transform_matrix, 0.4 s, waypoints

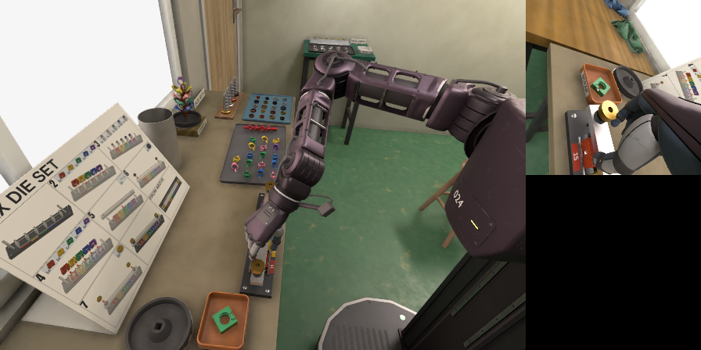R 466 18 72, 0 -1 -100, 70 71 0, 24, tips 13 15 104, 12 66 105, 5 36 62, -8 34 55, -18 33 50. Camera 444 370 568, 7 -77 -63, -99 -12 3
matrix: -0.710 0.704 0.004 0.466 0.704 0.710 -0.005 0.018 -0.007 -0.001 -1.000 0.072; gripper: 0.024; thumb: 0.013 0.015 0.104; index: 0.012 0.066 0.105; middle: 0.005 0.036 0.062; ring: -0.008 0.034 0.055; little: -0.018 0.033 0.050

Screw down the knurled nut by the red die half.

matrix: -0.712 0.702 -0.004 0.444 0.702 0.712 0.001 0.033 0.003 -0.002 -1.000 0.072; gripper: 0.022; index: 0.013 0.062 0.105; middle: 0.005 0.037 0.062; little: -0.017 0.033 0.049
